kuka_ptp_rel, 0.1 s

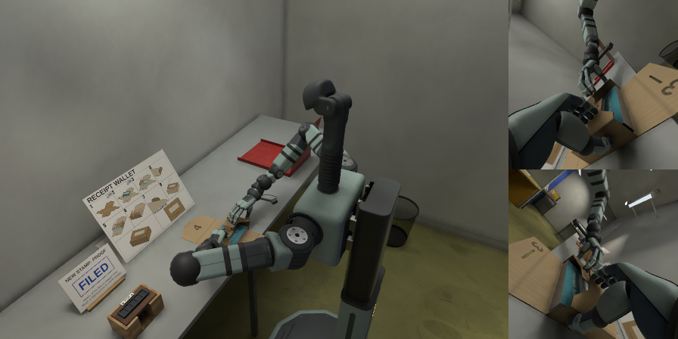R joints 101 47 39 113 -18 -14 -107, 431 -53 54, 12 50 -86, 16 84 51, 71, tips 12 -3 104, 18 81 105, 3 81 105, -11 81 102. L joints 103 51 35 117 -17 -8 -106, 429 77 44, 15 -44 -89, -28 84 -46, 44, tips 13 -11 104, 18 -67 105, 3 -68 105, -10 -68 102. Torso joints 693. Base. Camera -199 867 1061, 43 -71 -56, -87 -50 -3

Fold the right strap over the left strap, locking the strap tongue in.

R: PTP_REL {A1 -0.14, A2 -0.07, A3 0.00, A4 -0.06, A5 -0.08, A6 0.04, A7 -0.06}
R: GRIP(69.9)
L: GRIP(43.4)
